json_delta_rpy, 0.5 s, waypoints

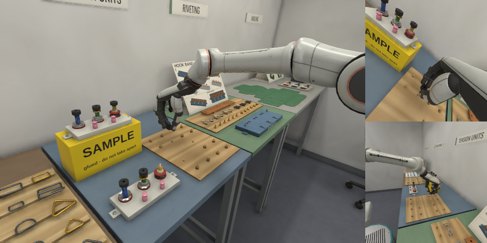R 712 -279 85, 1 -1 -100, 98 -21 1, 16, tips 22 48 177, 33 86 177, 9 85 178, -14 60 80, -31 59 73. Camera 369 363 441, 37 -83 -42, -90 -43 5

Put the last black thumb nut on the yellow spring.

{"arm": {"position": {"x": -42.5, "y": 111.4, "z": 3.7}, "rotation": {"roll": 0.3, "pitch": 0.5, "yaw": 6.3}, "grip": 0.01, "thumb": {"thumb_x": -0.1, "thumb_y": 12.7, "thumb_z": -3.9}, "index": {"index_x": -0.8, "index_y": -4.6, "index_z": -1.4}, "middle": {"middle_x": -0.4, "middle_y": -6.2, "middle_z": -1.9}, "ring": {"ring_x": -0.1, "ring_y": 1.7, "ring_z": -0.7}, "little": {"little_x": 0.3, "little_y": 0.4, "little_z": -0.3}}}
